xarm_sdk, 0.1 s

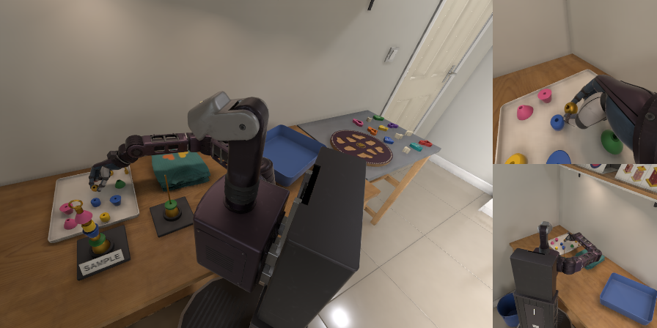R 597 -2 58, -8 68 -73, 100 6 -6, 11, tips 13 23 104, 13 54 105, 6 38 53, -9 36 48, -18 35 43. Base. Camera -62 280 656, 28 -72 -63, -90 -43 10
arm.set_servo_cartesian([596.5, -2.0, 57.6, -175.4, -42.9, 90.3])
arm.set_gripper_position(114)
arm.move_thumb(12.7, 22.5, 104.5)
arm.move_index(12.6, 54.3, 105.3)
arm.move_middle(5.8, 37.7, 53.3)
arm.move_ring(-8.9, 35.6, 47.8)
arm.move_little(-18.3, 35.2, 43.5)
base.move(0.0, 0.0, 0.0)

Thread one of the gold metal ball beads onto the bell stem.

arm.set_servo_cartesian([620.5, 11.5, 49.6, -170.5, -46.1, 75.4])
arm.set_gripper_position(0)
arm.move_thumb(13.6, 31.3, 102.5)
arm.move_index(13.7, 45.9, 103.2)
arm.move_middle(5.7, 37.3, 53.6)
arm.move_ring(-9.1, 35.8, 47.5)
arm.move_little(-18.0, 35.2, 43.5)
base.move(-0.1, 0.0, 0.0)
